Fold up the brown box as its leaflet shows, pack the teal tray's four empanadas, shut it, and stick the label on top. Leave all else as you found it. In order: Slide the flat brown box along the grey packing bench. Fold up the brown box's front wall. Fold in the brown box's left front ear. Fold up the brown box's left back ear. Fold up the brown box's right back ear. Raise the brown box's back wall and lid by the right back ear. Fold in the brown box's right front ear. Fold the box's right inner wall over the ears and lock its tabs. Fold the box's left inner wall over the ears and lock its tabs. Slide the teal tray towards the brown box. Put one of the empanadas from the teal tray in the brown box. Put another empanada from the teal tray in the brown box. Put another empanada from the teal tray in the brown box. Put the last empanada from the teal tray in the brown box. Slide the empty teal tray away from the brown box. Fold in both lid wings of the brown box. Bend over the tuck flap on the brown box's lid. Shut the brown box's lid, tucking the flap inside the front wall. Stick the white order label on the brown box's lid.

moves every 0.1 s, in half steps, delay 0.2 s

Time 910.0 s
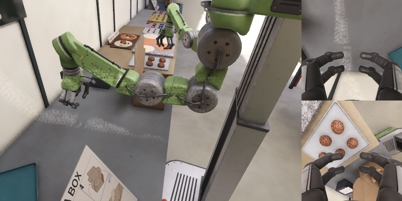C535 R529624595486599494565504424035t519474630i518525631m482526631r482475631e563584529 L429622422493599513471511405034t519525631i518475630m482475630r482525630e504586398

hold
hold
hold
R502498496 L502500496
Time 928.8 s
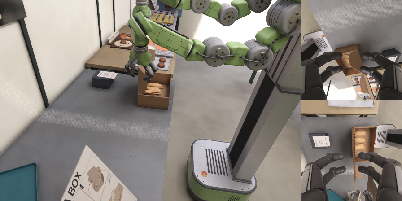C535 R491581529505600499599495486029t519478630i518523631m482522631r482477631e563537536 L494606455503597526408493539041t519528631i518471631m482471631r482529631e566566442

hold
hold
hold
R503500503 L501500502
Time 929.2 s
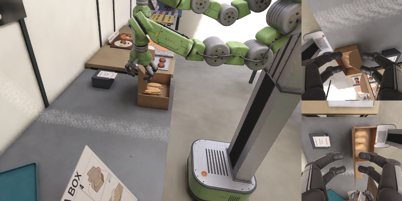C535 R491581529504600499599496486029t519478630i518523631m482522631r482477631e564537536 L494606455503596526408493539041t519528631i518471631m482471631r482529631e566566442

hold
hold
hold
hold
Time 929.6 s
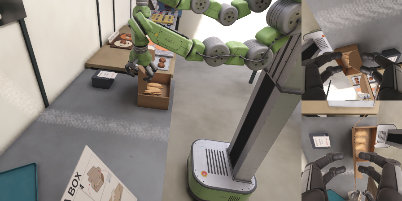C535 R491581529504600499599496486029t519478630i518523631m482522631r482477631e563537537 L493606455504596526408493539041t519528631i518471631m482471631r482529631e566566442

R507518496i500499500r500501500
R510538492500498500500t500501500m500499499
R511552490500496500500t500503499i500496498m500495498r500504498
R511552490500496500500t500502500i500498500m500498500r500502500 L504498501
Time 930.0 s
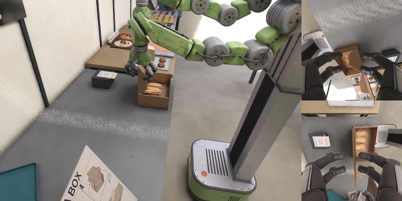C535 R491584529504600499599496486029t519477630i518523631m482522631r482477631e564538536 L493606455503596526408493539041t519528631i518471631m482471631r482529631e566566442

R511550490500496500500t500503499i500494498m500495498r500506498
R510542492t500500501i500500501m500501501r500500501
R507524496500498500500t500502499i500495498m500495498r500505498
Rt500500501i500502501m500502501r500498501
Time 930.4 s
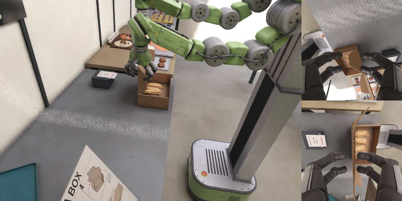C535 R492594526505600499599495489022t519480630i518519630m482518630r482481630e565547535 L493606455503596526408493539041t519528631i518471631m482471631r482529631e566566442

hold
Rt500502501i500499501m500499501r500501501
Rt500505500i500496501m500496501r500504501
Rt500505500i500495500r500505500
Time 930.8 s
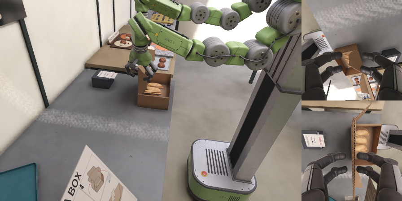C535 R493597526505600499599495489022t519481631i518519630m482519630r482481630e565550535 L493606455503596526408493539041t519528631i518471631m482471631r482529631e566566442

Rt500505500i500495500m500495500r500505500
Ri500495500m500495500r500505500
Rt500503500i500495500m500495500r500505500
Rt500503500i500495500m500495500r500505500
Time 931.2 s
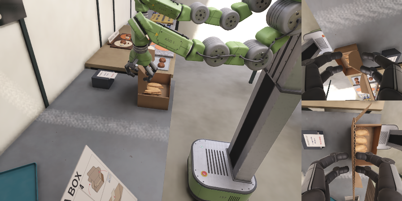C535 R492597526505600499599495489011t519487631i518514631m482514631r482486631e565550535 L493606455503596526408493539041t519528631i518471631m482471631r482529631e566566442

Rt500504500i500495500m500495500r500505500
Rt500504500i500495500m500495500r500505500
Rt500504500i500499500m500495500r500505500
Rt500504499i500500499m500500499r500500499
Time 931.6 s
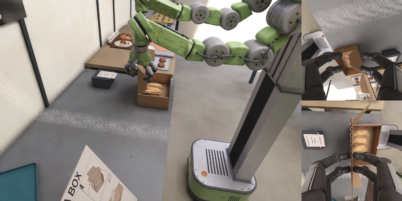C535 R493596526505600499599495489003t519490631i518509631m482509631r482491631e565550535 L493606455503596526408493539041t519528631i518471631m482471631r482529631e566566442

Rt500502498i500493496m500494496r500506496
Rt500508493i500483489m500484489r500516489
Rt500514489i500475481m500476481r500524482
Rt500515488i500475480m500475480r500525480
hold
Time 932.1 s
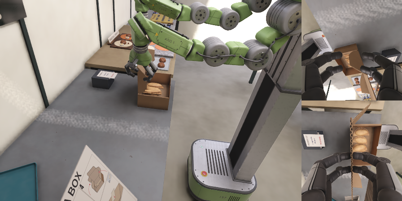C535 R493597526505600499599495489000t519493630i518507631m482507630r482492630e565550535 L493606455503596526408493539041t519528631i518471631m482471631r482529631e566566442

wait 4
R503494503
hold
hold
hold
R516496500502500517500
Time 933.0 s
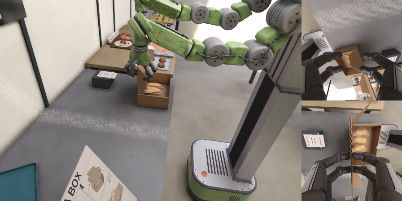C535 R492597526505600499599495489000t519493630i518507630m482507630r482492630e565549535 L493606455503596526408493539041t519528631i518471631m482471631r482529631e566566442

R529498499504500532500
R540500498504500538500
R538498497503500538500
R535502499505500536500
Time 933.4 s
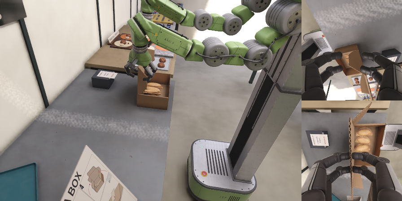C535 R495597526491600501599509489000t519493630i518507630m482507630r482492630e572558535 L493606455504596526408493539041t519528631i518471631m482471631r482529631e566566442

R532506498505500536500
R528506497504500538500
R527506499504498538500
R525506498504498538500
